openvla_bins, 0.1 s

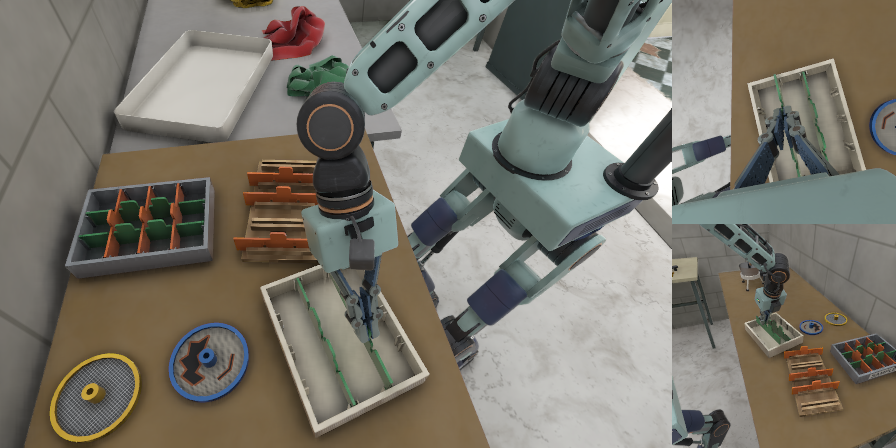R 40 137 510, 16 87 47, -91 31 -28, 3. Camera 569, 3 -62 -79

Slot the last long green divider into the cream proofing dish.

128 132 134 127 129 127 0
